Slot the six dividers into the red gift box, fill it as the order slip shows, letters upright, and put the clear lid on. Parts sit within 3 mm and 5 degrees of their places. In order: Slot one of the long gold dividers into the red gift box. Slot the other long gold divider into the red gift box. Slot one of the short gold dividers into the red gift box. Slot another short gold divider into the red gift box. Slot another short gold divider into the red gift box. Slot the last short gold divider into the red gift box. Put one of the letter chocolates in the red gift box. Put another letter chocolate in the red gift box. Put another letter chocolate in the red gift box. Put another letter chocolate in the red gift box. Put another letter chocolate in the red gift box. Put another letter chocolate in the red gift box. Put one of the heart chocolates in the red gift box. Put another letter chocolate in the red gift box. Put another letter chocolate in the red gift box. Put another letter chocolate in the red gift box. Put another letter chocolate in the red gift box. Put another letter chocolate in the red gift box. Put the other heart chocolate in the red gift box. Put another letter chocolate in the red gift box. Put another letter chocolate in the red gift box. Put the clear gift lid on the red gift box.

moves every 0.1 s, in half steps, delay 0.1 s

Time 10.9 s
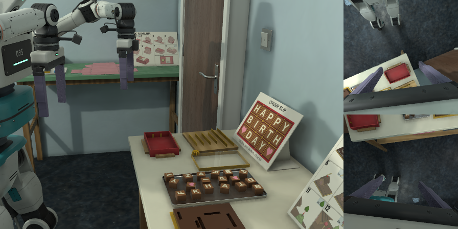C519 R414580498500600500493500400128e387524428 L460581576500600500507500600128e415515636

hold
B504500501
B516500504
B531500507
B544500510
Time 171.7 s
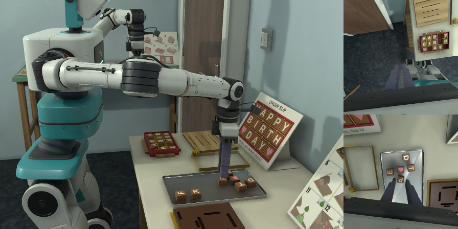C519 R543629490500600500500500400033e484544447 L466587615500600500520500402013e429527680

R500506502
hold
hold
hold
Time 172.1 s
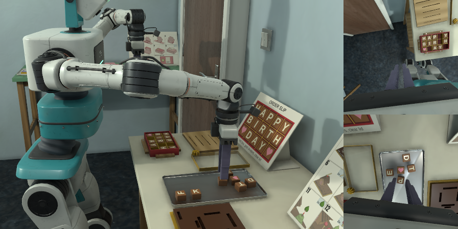C519 R543630490500600500500500400033e484544447 L466587615500600500520500402013e429527680

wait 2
R500502498
R500506498e498496498
R500514498e503500504
R500518500
R500514500
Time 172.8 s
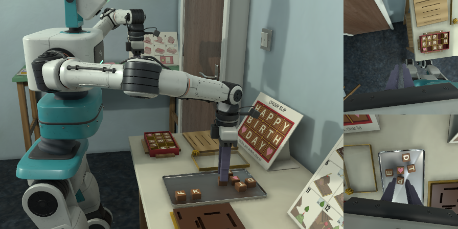C519 R542633490500600500500500400033e484545447 L466587615500600500520500402013e429527680

R500508500
hold
hold
R500500500500500500497
hold
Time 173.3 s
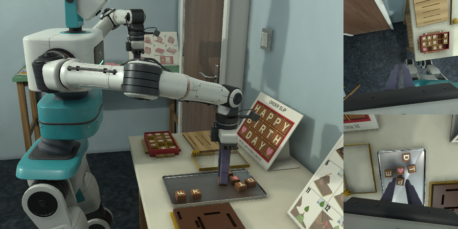C519 R542634490500600499500499400033e485545447 L466587615500600500520500402013e429527680

hold
R500500500500500500497
hold
R500500500500500500497
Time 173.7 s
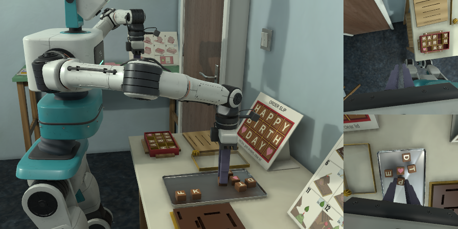C519 R542634490500600499500499400027e485545447 L466587615500600500520500402013e429527680

hold
R500500500500500500497
hold
R500500500500500500497
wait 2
R500490500
R500478500
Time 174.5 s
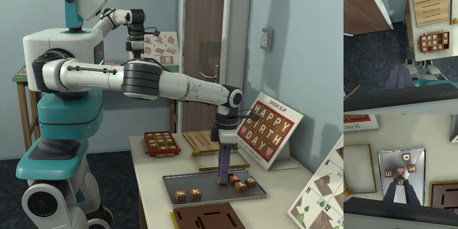C519 R542634490500600499500499400026e485545447 L466587615500600500520500402013e429527680

R500464502502502500500
R499458504500506500500
R490468516500522500500
R480486533500542500500
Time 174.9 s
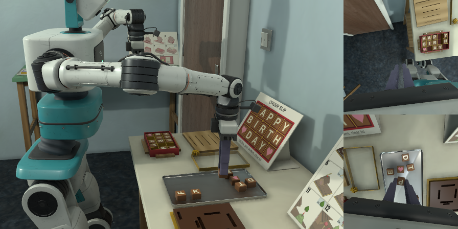C519 R542626491500600500495500400026e484542446 L466587615500600500520500402013e429527680

R469496551500562500500
R462500562500578500500e509482519
R459500566500586502500
R457500569500588502500
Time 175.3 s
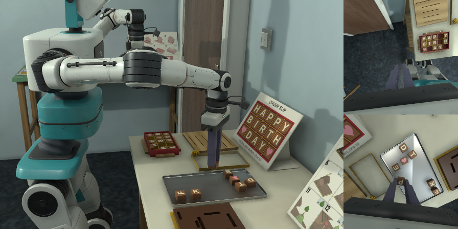C519 R534625504500600500440500420026e485538450 L466587615500600500520500402013e429527680

R459500568500590500500
R459500566502590500500
R457500567502588500500e513482537
R457500567500588500500
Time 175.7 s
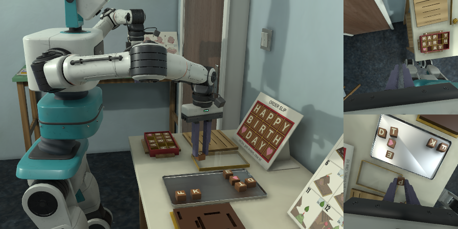C519 R526625517500600500405500468026e488536455 L466587615500600500520500402013e429527680

R459500568500588500500
R459500568502588500500
R459500568502590500500
R459500566500590500500e510482555
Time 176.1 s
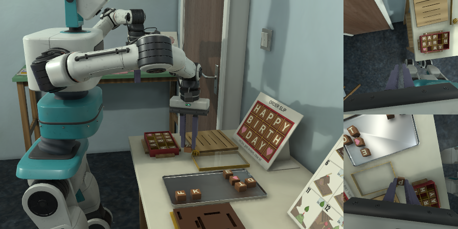C519 R516625533500600500406500534026e491533465 L466587615500600500520500402013e429527680

R459500568500588500500e506478560
R459500566502588500500e504482560
R461500564502584500500e502484556
R464500558502576500500
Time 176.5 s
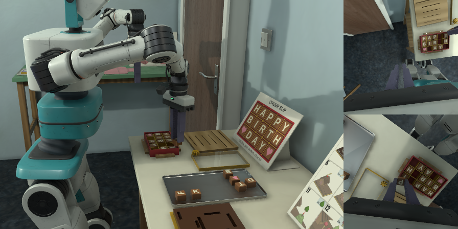C519 R507625548500600500448500585026e492529478 L466587615500600500520500402013e429527680

R475502540500554502500
R487502522500530502500
R495506509
R498508502
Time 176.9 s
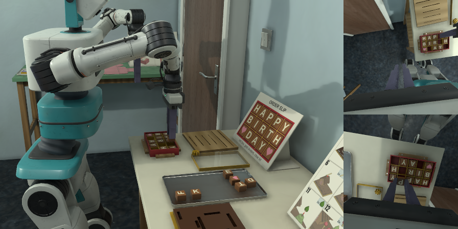C519 R502625556500600500480500598026e493527488 L466587615500600500520500402013e429527680

R500506500
R500504500
hold
R500502500
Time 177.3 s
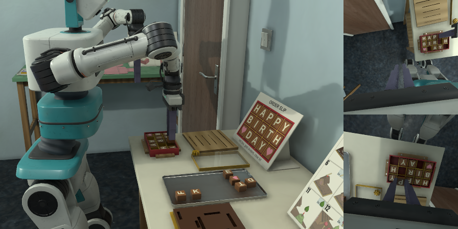C519 R502627556500600500480500598026e493528488 L466587615500600500520500402013e429527680

hold
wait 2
R500504500500502498500
R500510500
R500518500500502500500
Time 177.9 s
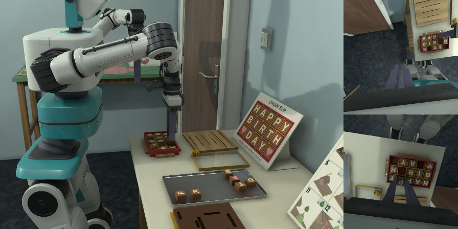C519 R502628556500600500481500598026e493528488 L466587615500600500520500402013e429527680

R500526500
R500522500
R500512500500500500507
hold
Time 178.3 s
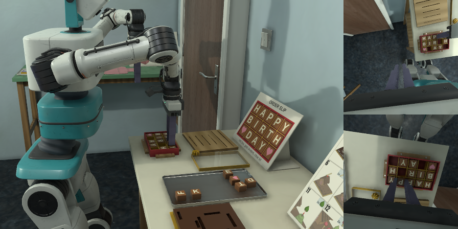C519 R502632556500600500481500598026e494530489 L466587615500600500520500402013e429527680

hold
hold
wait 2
R502494500
R502488500
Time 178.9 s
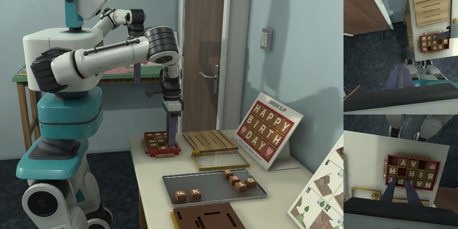C519 R502632556500600500481500598033e494531489 L466587615500600500520500402013e429527680

R502482498500498500500
R503478494500494500500
R520484473500482500500
R541494448500464500500
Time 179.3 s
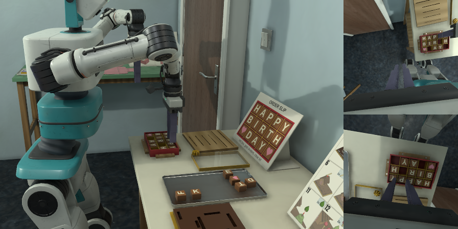C519 R503628554500600500477500597033e493529488 L466587615500600500520500402013e429527680

R560500423500448500500
R572502407500438500500
R577502400500434500500
R577500400500432500500
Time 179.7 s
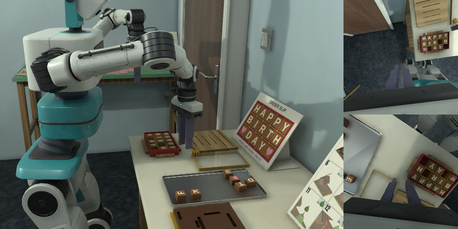C519 R519628533500600501435499576033e492533469 L466587615500600500520500402013e429527680

R579500400500430500500e486514443
R579500400498430500500
R577500402498430498500
R577500402500432498500
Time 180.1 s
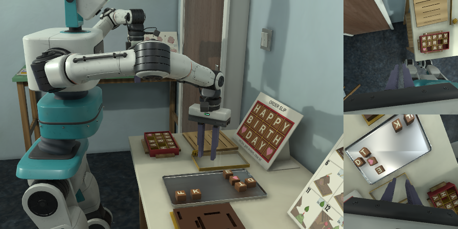C519 R535628514499600500408499539033e490536460 L466587615500600500520500402013e429527680

R574500405500434498500
R567500414500440498500
R548502441498456500500
R526504468498476500500
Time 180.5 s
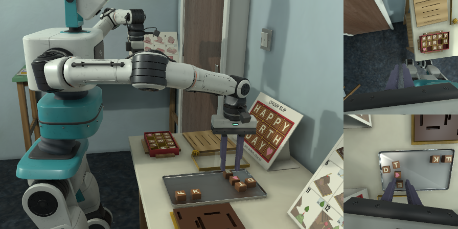C519 R551628493499600501400499491033e489543455 L466587615500600500520500402013e429527680

R510506488498490498500
R504508497500496498500
R500508502
hold
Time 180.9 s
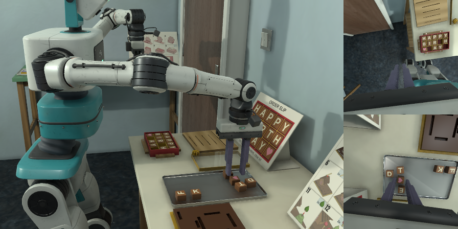C519 R552630491500600501401500486033e489544455 L466587615500600500520500402013e429527680

R500502500
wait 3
R500502500
R500506500
R500514500
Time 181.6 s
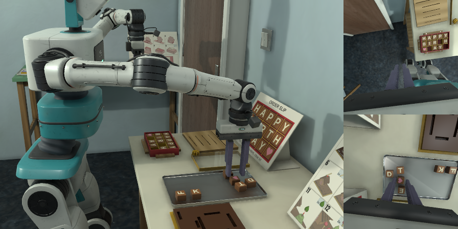C519 R552630491500600500401500486033e489544455 L466587615500600500520500402013e429527680

R500518500
R500514500
R500508500500502500500
hold
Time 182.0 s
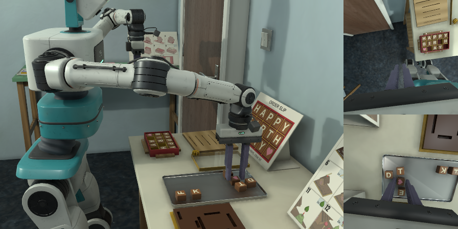C519 R552633491500600500401500486033e489546456 L466587615500600500520500402013e429527680

hold
R500500500500500500497
hold
hold
R500500500500500500497
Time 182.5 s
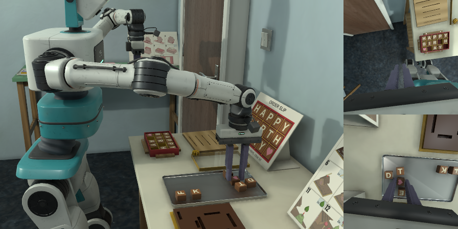C519 R552634491500600500401500487030e489546456 L466587615500600500520500402013e429527680

hold
R500500500500500500497
hold
R500500500500500500497
hold
R500500500500500500497
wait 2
R500490500
R500476500
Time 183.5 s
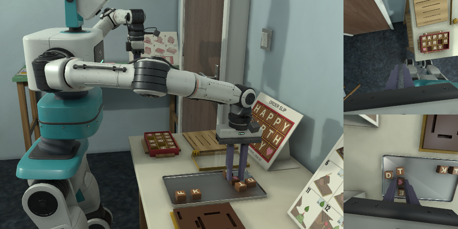C519 R552634491500600500401500487026e489546456 L466587615500600500520500402013e429527680

R498462502
R491456507
R469470525500498500500
R446488544e490474487
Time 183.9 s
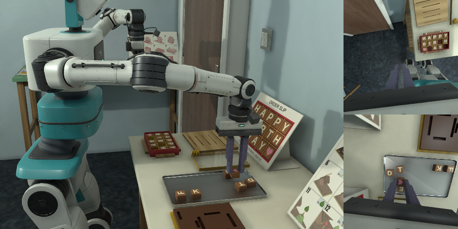C519 R551626492500600500401500487026e488542454 L466587615500600500520500402013e429527680

R422498563500498500500
R406498576
R400500579500498502500
R400500581500496502500
